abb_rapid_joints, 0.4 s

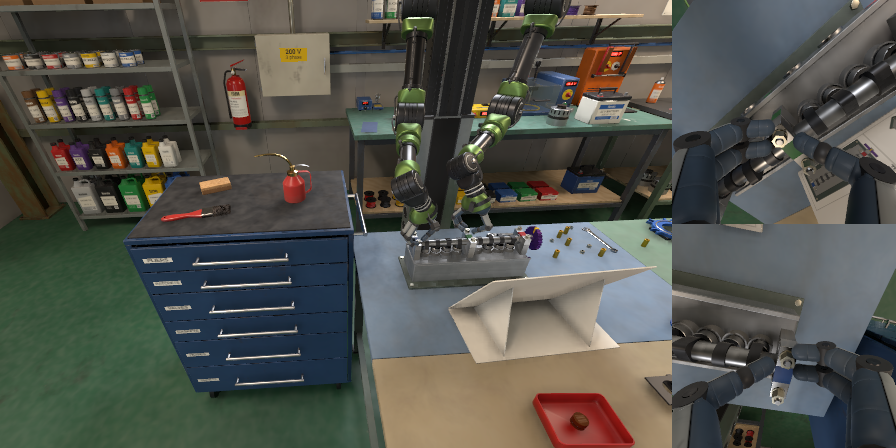R joints 13 19 61 34 -100 59, 535 -266 154, 1 0 -100, 30 -96 0, 16, tips 0 -18 129, 12 16 130, -12 15 131. L joints -44 21 57 -41 -80 -83, 489 -79 156, 0 0 -100, 71 70 0, 18, tips 0 18 129, 12 -17 131, -12 -19 131. Torso joints 841. Base. Camera 1370 -578 802, -83 4 -56, 6 100 -2
T_ROB_R: MoveAbsJ [13.2,18.7,60.6,34.2,-99.8,59.2], vmax, fine, tool0;
T_ROB_R: g_MoveTo 16.4;
T_ROB_R: Set_thumb [0.0,-17.7,129.1];
T_ROB_R: Set_index [11.5,16.1,130.5];
T_ROB_R: Set_middle [-11.5,15.5,130.7];
T_ROB_L: MoveAbsJ [-44.2,21.2,57.0,-40.5,-80.1,-83.1], vmax, fine, tool0;
T_ROB_L: g_MoveTo 18.3;
T_ROB_L: Set_thumb [0.0,17.6,129.4];
T_ROB_L: Set_index [11.5,-17.1,130.7];
T_ROB_L: Set_middle [-11.5,-18.6,130.5];
Set_torso [840.8];
Set_base [0.0,0.0,0.0];

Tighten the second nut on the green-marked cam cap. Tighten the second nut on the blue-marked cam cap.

T_ROB_R: MoveAbsJ [7.8,26.5,48.3,9.4,-113.7,14.1], vmax, fine, tool0;
T_ROB_R: g_MoveTo 5.6;
T_ROB_R: Set_thumb [0.0,-13.6,129.7];
T_ROB_R: Set_index [11.5,9.7,130.7];
T_ROB_R: Set_middle [-11.5,7.7,131.0];
T_ROB_L: MoveAbsJ [-42.2,35.1,33.5,-27.3,-98.8,-40.8], vmax, fine, tool0;
T_ROB_L: g_MoveTo 7.1;
T_ROB_L: Set_thumb [0.0,11.3,129.4];
T_ROB_L: Set_index [11.5,-12.1,130.7];
T_ROB_L: Set_middle [-11.5,-12.5,131.0];
Set_base [0.2,-0.1,0.0];
